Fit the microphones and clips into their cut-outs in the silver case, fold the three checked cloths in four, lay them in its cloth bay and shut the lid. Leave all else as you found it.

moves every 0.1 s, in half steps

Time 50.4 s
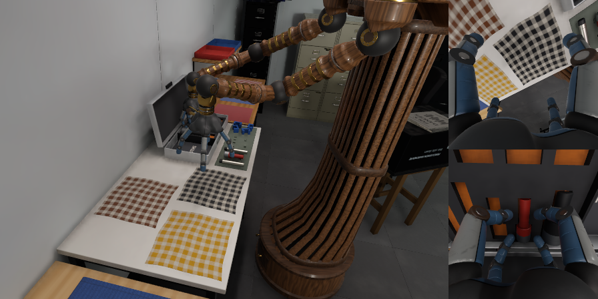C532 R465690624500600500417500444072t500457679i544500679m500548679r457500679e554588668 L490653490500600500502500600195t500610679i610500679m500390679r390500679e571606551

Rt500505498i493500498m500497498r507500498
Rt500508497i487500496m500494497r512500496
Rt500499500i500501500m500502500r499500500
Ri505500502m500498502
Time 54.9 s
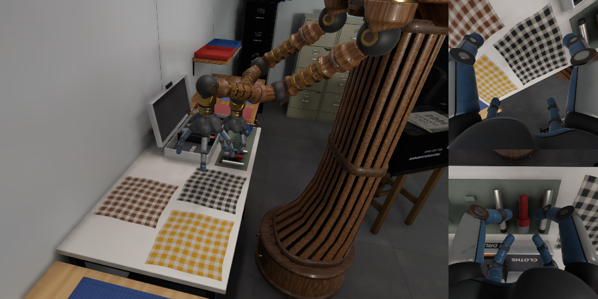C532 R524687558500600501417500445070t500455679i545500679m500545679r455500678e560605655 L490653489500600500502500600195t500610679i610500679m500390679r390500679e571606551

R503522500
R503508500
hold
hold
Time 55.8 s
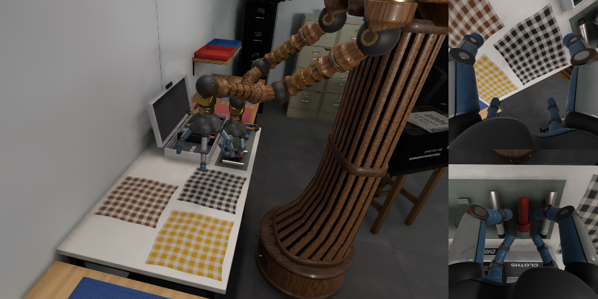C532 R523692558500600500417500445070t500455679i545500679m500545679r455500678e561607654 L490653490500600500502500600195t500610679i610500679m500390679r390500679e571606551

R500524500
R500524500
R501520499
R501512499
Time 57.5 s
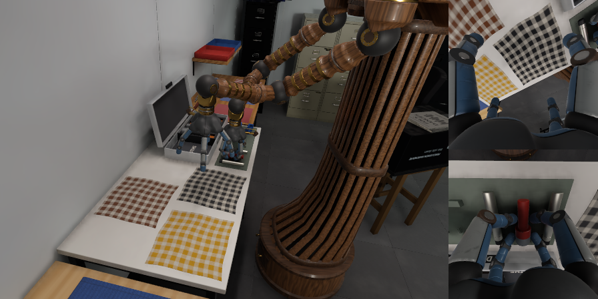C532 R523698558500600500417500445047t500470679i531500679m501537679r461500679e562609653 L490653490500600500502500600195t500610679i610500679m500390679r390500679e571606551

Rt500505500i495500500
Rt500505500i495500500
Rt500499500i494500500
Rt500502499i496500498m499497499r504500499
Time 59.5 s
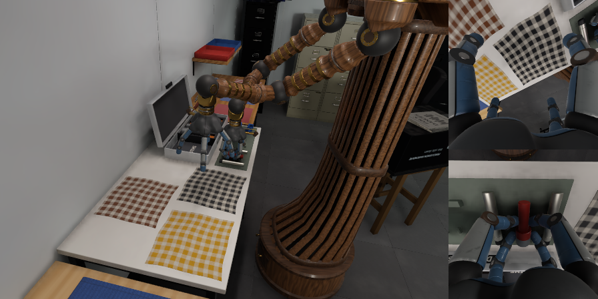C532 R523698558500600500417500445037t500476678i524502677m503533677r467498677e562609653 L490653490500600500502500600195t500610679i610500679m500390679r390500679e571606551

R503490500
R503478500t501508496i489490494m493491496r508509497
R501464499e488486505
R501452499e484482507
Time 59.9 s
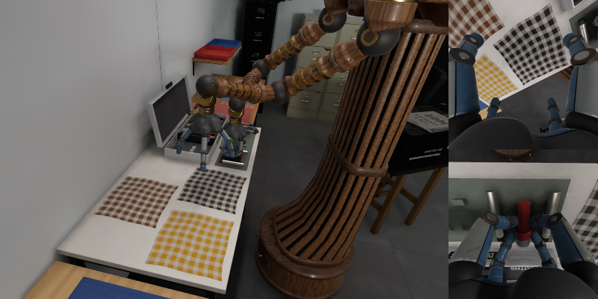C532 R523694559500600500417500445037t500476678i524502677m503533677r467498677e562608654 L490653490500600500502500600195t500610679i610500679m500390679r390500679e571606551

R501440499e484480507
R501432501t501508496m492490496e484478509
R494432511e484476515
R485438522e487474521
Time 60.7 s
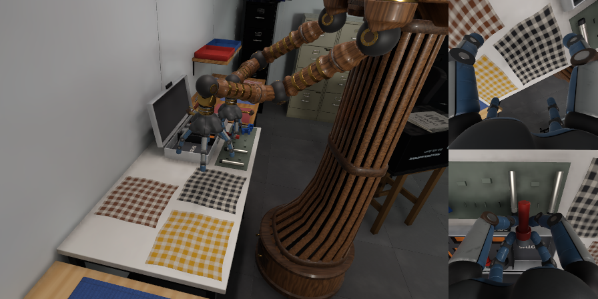C532 R515674570500600500417500445037t500476678i524502677m502533677r466498677e559598664 L490653490500600500502500600195t500610679i610500679m500390679r390500679e571606551

R461496558e506482530
R461498555t501508497m490490496e506484527
R461498555t501508497e506484524
R460498559t501508496e505484523
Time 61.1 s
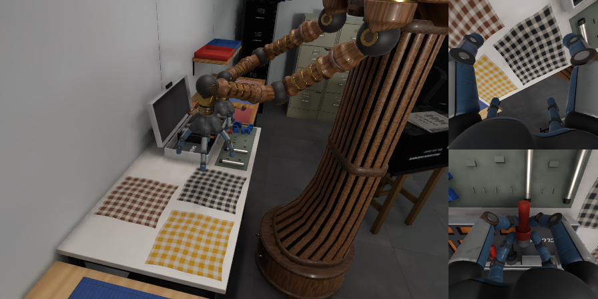C532 R506674583500600500417500445037t500476678i524502677m502533677r466498677e561595671 L490653490500600500502500600195t500610679i610500679m500390679r390500679e571606551

R461496558e503482521
R463498557t501508496e502484520
R461496555t501508496e502484517
R461496558t501508496e501486516
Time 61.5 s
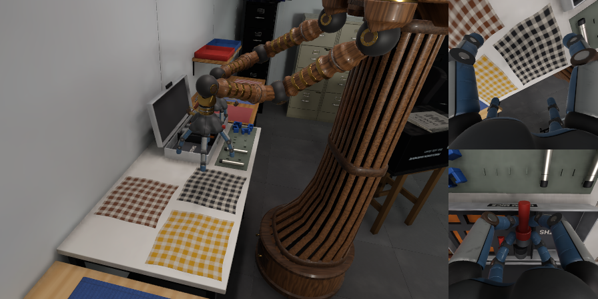C532 R497674597500600500417500445037t500476678i524502677m502533677r466498677e563591676 L490653490500600500502500600195t500610679i610500679m500390679r390500679e571606551

R461496558t501508496e500484514
R463498557t501508496e500486511
R463496557t501508496e498486510
R463498557t501508496e496486507
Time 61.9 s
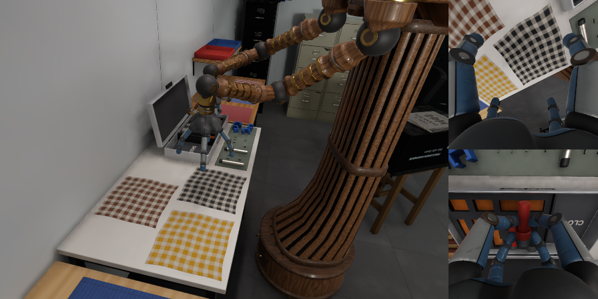C532 R488674610500600500417500445037t500476678i524502677m502533677r466498677e563588680 L490653490500600500502500600195t500610679i610500679m500390679r390500679e571606551

R460498557t502508496e494486505
R460496557t502508496e493486504
R461496555t502508496e491486503
R463496557t502508496e492488500
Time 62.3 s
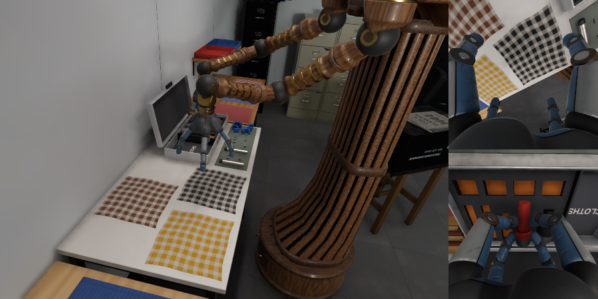C532 R478675623500600500417500445037t500476678i524502677m502533677r466498677e563585682 L490653490500600500502500600195t500610679i610500679m500390679r390500679e571606551

R463498557t502508496e489488497
R463502557t502508496e486490494
R466518548t502508496e488500487
R473536539t502508496e487508480
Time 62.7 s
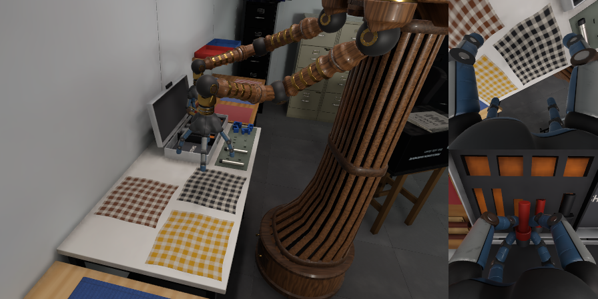C532 R470677635500600500417500445037t500476678i524502677m502533677r466498677e561583681 L490653490500600500502500600195t500610679i610500679m500390679r390500679e571606551

R486544524t502508496e489514477
R497542508t502508496e492518477
R503534497t502508496e494516481
R503520497t502508496
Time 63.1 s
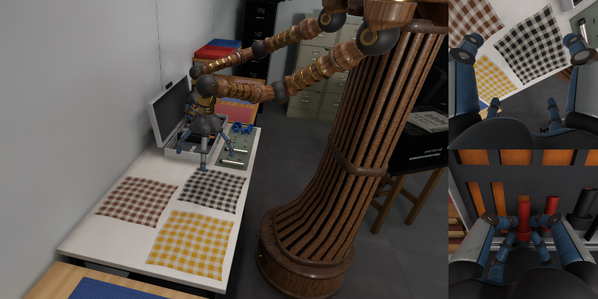C532 R468686639501600500417500445037t500476678i524502677m502533677r466498677e560586678 L490653490500600500502500600195t500610679i610500679m500390679r390500679e571606551

R504508499t502508496
Rt502508496
Rt502508496
R501496499t502508496
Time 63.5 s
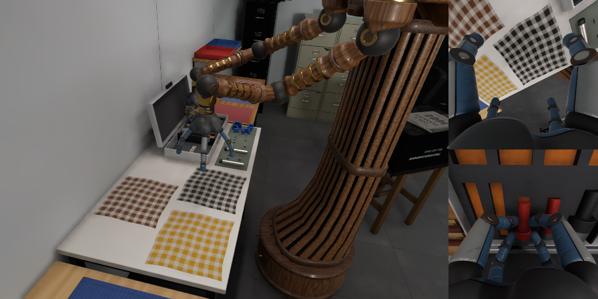C532 R468688639500600500417500445037t500476678i524502677m502533677r466498677e560587678 L490653490500600500502500600195t500610679i610500679m500390679r390500679e571606551

Rt502508496
Rt502508496
R503500497t502508496
R504502496t502508496
R504504496500498500500t502508496
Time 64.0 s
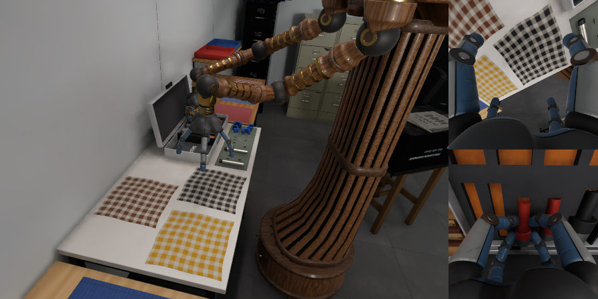C532 R468689639500600500417500445037t500476678i524502677m502533677r466498677e560587677 L490653490500600500502500600195t500610679i610500679m500390679r390500679e571606551

R503506497t502508496
R503506497t502508496
R503502497500498500500t502508496
R503500497t502508496i490490495
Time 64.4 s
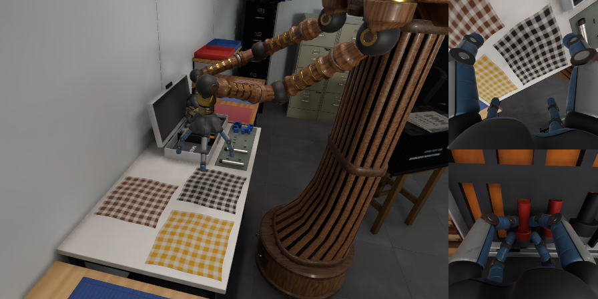C532 R468690639500600500418500443037t500476678i524502677m502533677r466498677e560588677 L490653490500600500502500600195t500610679i610500679m500390679r390500679e571606551

Rt502508496
Rt502508496
Rt502508496
Rt502508496
Rt501506497i492493497m493492497r507507498
Rt500502499i497497499m497497499r502502499
Rt500499500i501500500m500501500r499500500
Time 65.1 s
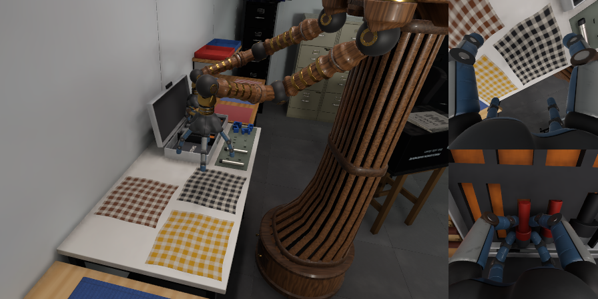C532 R468691638500600500418500443038t500476678i524503678m502533677r466497677e560588676 L490653490500600500502500600195t500610679i610500679m500390679r390500679e571606551

Rt500498500m500501500r499500500
Rt500498500i502499500m500502500r498501500
Rt500498500i502499500m499502500r498501500
Rt500492500i508498500m499506500r494501500
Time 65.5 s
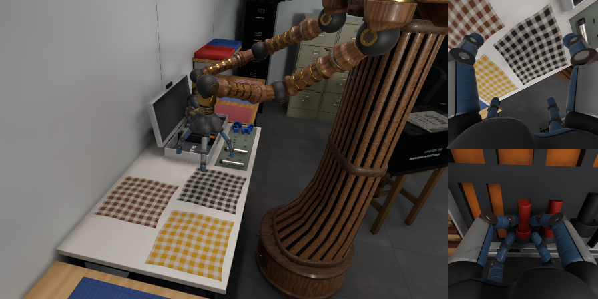C532 R468691638500600500418500443043t500473678i527503678m502536678r464498678e560588677 L490653490500600500502500600195t500610679i610500679m500390679r390500679e571606551

Rt500483500i516497500m498511501r489502501
Rt500486501i513498501m498509501
Rt500493501m499505501r494501501
Ri503499501m499501501r498501501
Rm500497500r504501500
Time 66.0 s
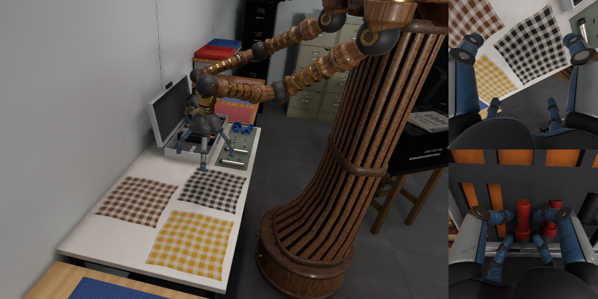C532 R468690638500600500418500443066t500459679i541501679m500545679r454499679e560588677 L490653490500600500502500600195t500610679i610500679m500390679r390500679e571606551

Rt500503499i496499499m500496499r504501499
Rt500506498i492500497m500491497r509500497
Rt500505498m500494498r506500498
Rt500497501i504500501m500501501r500500501
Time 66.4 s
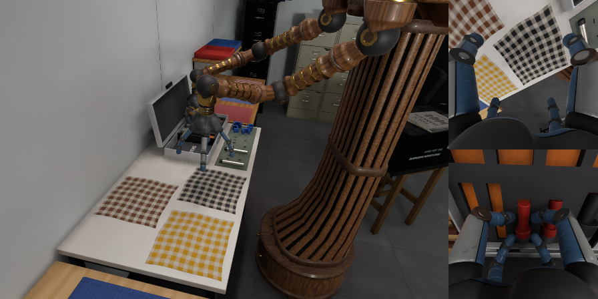C532 R468691638500600500418500443054t500464677i534500676m500537677r462500677e560588677 L490653490500600500502500600195t500610679i610500679m500390679r390500679e571606551

Rr497500502
hold
hold
Rt500498500
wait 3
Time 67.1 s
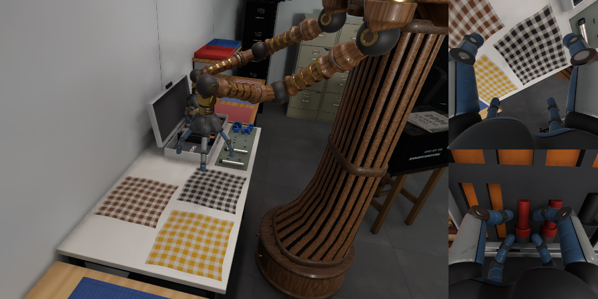C532 R468690638500600500418500443064t500458679i541500679m500541678r459500678e560588677 L490653490500600500502500600195t500610679i610500679m500390679r390500679e571606551

R503490500t500502500i498500500m500498500r502500500
R504476499t500504500i496500500m500496500r504500500
R504460496t500504500
R509450489t500501500i498500500m500498500r501500500
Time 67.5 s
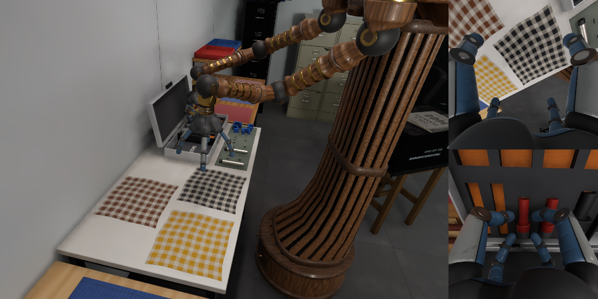C532 R468685638500600500417500444057t500461679i538500679m500538678r462500678e561586679 L490653490500600500502500600195t500610679i610500679m500390679r390500679e571606551

R525448474t500505498i492500497m500493497r507500497e501482516
R540454458t500501500i499500500m500499500r501500500e507488516
R551474447499502499500t500504499i494500498m500495498r506500498e511502509
R556492437t500506498i491500497m500491497r509500497
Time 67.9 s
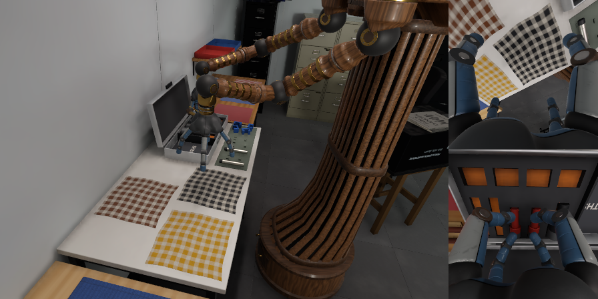C532 R477677629500600500417499444049t500465678i533500677m500534677r466500677e564584683 L490653490500600500502500600195t500610679i610500679m500390679r390500679e571606551

R559498437t500499501i501500501m500501501r499500501
R559498437t500497502i506500503m500505503r495500503
R559498437t500496502i508500503r493500503
R559500437i504500501e503514492
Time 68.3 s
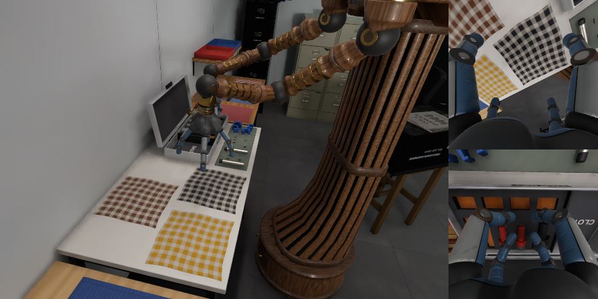C532 R490677615500600499417500444053t500463679i536500679m500536679r464500679e568589683 L490653490500600500502500600195t500610679i610500679m500390679r390500679e571606551

R559500437e499512490
R557498438
R557498438
R559498437
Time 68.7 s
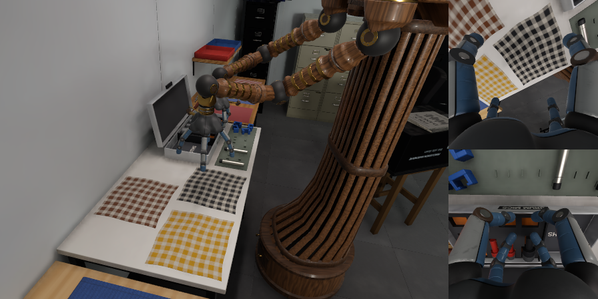C532 R502677601500600499417500444053t500463679i537500679m500536679r463500679e569592681 L490653490500600500502500600195t500610679i610500679m500390679r390500679e571606551

R560498438
R560498438501502499500
R557498438e491516476
R556500437500500500500e491516476
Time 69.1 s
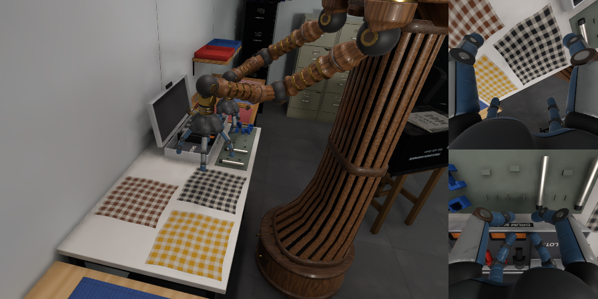C532 R515677588500600500416500445053t500463679i537500679m500536679r463500679e569597677 L490653490500600500502500600195t500610679i610500679m500390679r390500679e571606551

R557500436e494520473
R557504438
R551524447
R543544455
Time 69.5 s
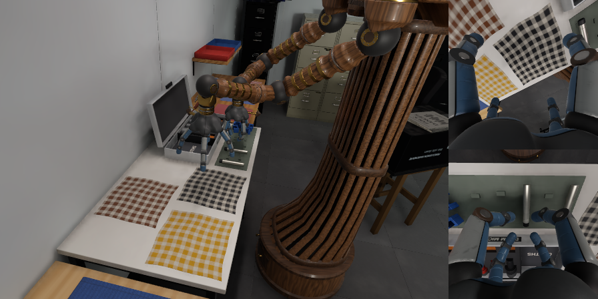C532 R526681576500600500417500445053t500463679i537500679m500536679r463500679e569602671 L490653490500600500502500600195t500610679i610500679m500390679r390500679e571606551

R525552474
R512552489
R503540497
R501526499
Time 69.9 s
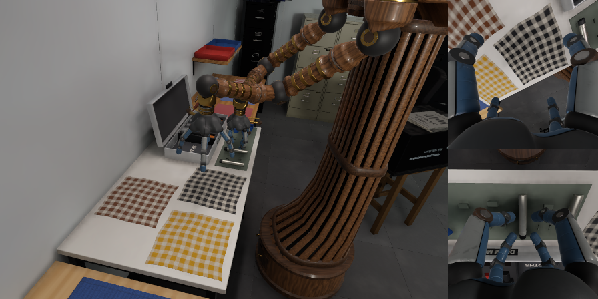C532 R529691573500600500417500445053t500463679i537500679m500536679r463500679e571607667 L490653490500600500502500600195t500610679i610500679m500390679r390500679e571606551

R503510500
hold
hold
hold
R501504499500502500500
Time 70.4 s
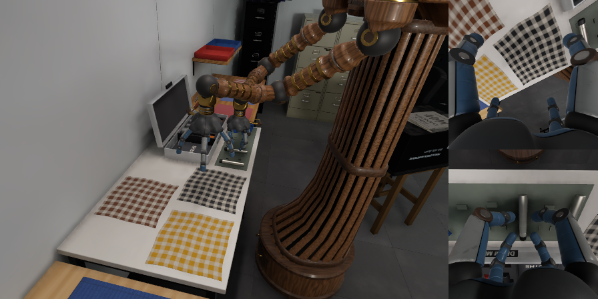C532 R529692573500600500417500445053t500463679i537500679m500536679r463500679e571608667 L490653490500600500502500600195t500610679i610500679m500390679r390500679e571606551

R501510499
R501516499e496500496
R503520500
R503524500
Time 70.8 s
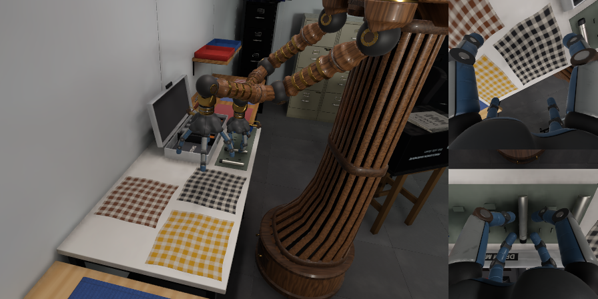C532 R529695574500600500416500446053t500463679i537500679m500536679r463500679e572608667 L490653490500600500502500600195t500610679i610500679m500390679r390500679e571606551

R501524499
R501518499
R501510499
R501504499
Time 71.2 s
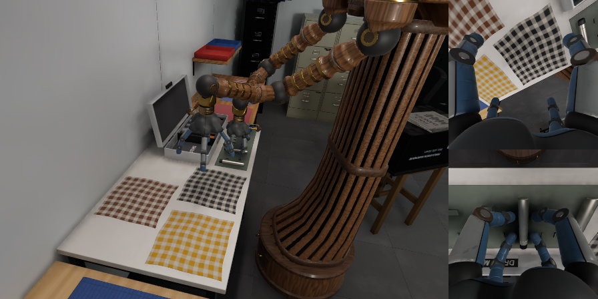C532 R529700574500600500416500446053t500463679i537500679m500536679r463500679e572610666 L490653490500600500502500600195t500610679i610500679m500390679r390500679e571606551

hold
hold
Rt500505500i495500500m500495500r505500500
hold
Rt500505500i495500500m500494500r505500500
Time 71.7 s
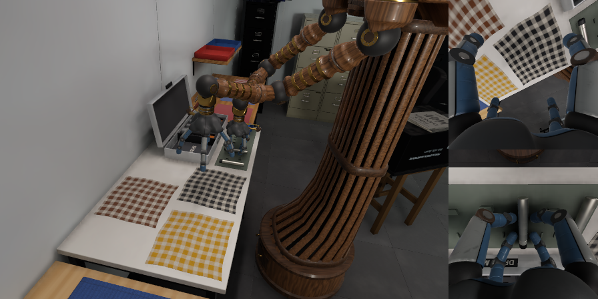C532 R528700574500600500416500446047t500468679i533500679m500534679r467500679e573610666 L490653490500600500502500600195t500610679i610500679m500390679r390500679e571606551

R504502499t500505500i495500500m500493499r505500500
Rt500505500i495500500m500494499r505500500
Rt500505500i495500500m500493499r505500500
Rt500505500i495500500m500495500r505500500
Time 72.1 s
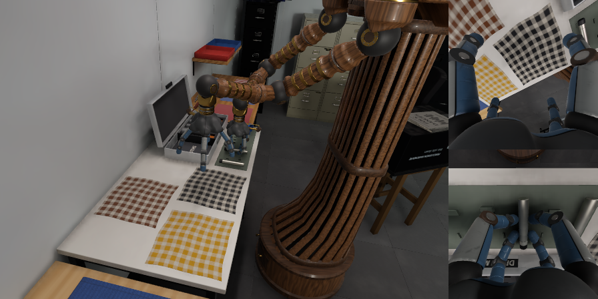C532 R529700574500600500416500446036t500472679i528500679m500528679r472500679e573610666 L490653490500600500502500600195t500610679i610500679m500390679r390500679e571606551

Rt500505500i494500500m500495500r505500500
Rt500506500i499500500m499500500r506500500
Rt500503498i495500498m499496498r504500498
Rt500506496i491500495m499491495r508500495
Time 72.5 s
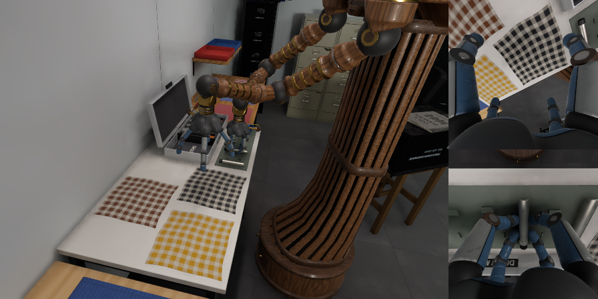C532 R529700574500600500416500446032t500475679i527501680m501527679r475500679e572610666 L490653490500600500502500600195t500610679i610500679m500390679r390500679e571606551

Rt500508495i486499493m499486493r512500493
Rr510502495
Ri489497495m498490496
Ri492495496m496492497r508504496
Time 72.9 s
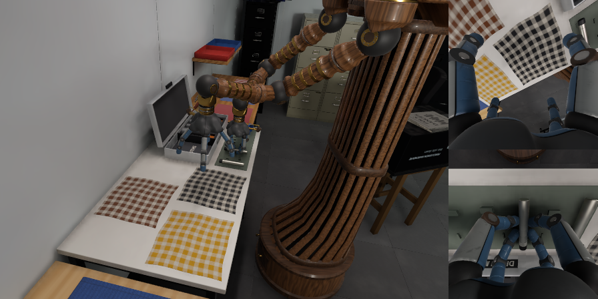C532 R529700574500600500416500446027t500476678i523503678m502523677r477498677e573610666 L490653490500600500502500600195t500610679i610500679m500390679r390500679e571606551

Ri492494496
hold
Ri492493496r508505496
hold
hold
Ri492492496m495492496r508506496
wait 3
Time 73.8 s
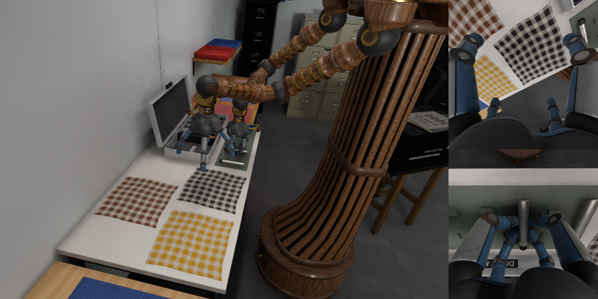C532 R529700574500600500416500446027t500476678i523503678m502523678r477498677e573610666 L490653490500600500502500600195t500610679i610500679m500390679r390500679e571606551

R501490499i492491496m493492496r508507496
R501480499
R501466499
R501452499
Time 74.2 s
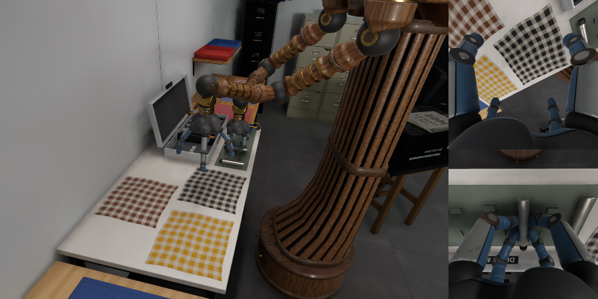C532 R529696574500600500416500446028t500476678i523502678m502523678r477498678e572609667 L490653490500600500502500600195t500610679i610500679m500390679r390500679e571606551

R501438499
R501430501e481476509
R494434514e481470515
R485444528
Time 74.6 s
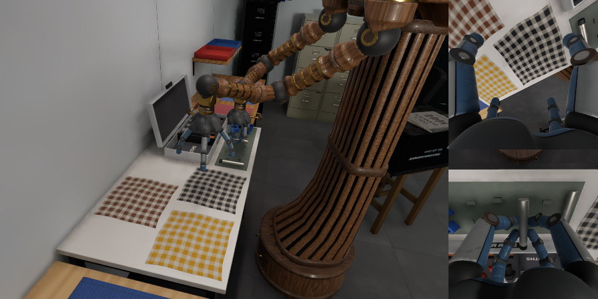C532 R528682575500600500416500446028t500476678i523502678m502523678r477498678e570604670 L490653490500600500502500600195t500610679i610500679m500390679r390500679e571606551

R474462546m492492496r509508496
R468482557
R465494560
R465496560
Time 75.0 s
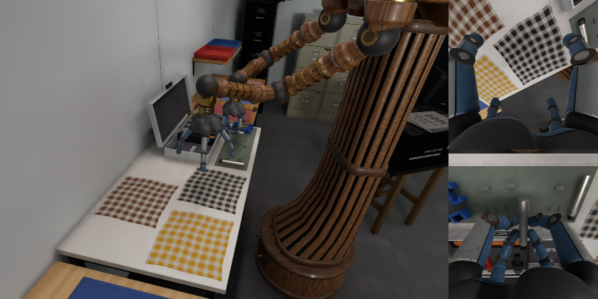C532 R521677587500600499416500446028t500476678i523502678m502523678r477499678e572599678 L490653490500600500502500600195t500610679i610500679m500390679r390500679e571606551

R465496562
R467498561e506476527
R465498560
R464498561
